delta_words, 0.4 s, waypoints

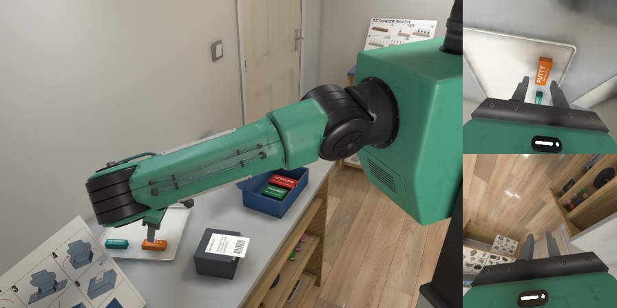R 576 710 1106, -12 92 36, -95 0 -32, 26. L -298 764 829, -28 96 5, -16 0 -99, 46. Base. Camera 1649, -4 52 86, 100 7 0

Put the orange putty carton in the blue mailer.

R right 0 L left 8 down 45 near 4 tipaway 0 B500500500
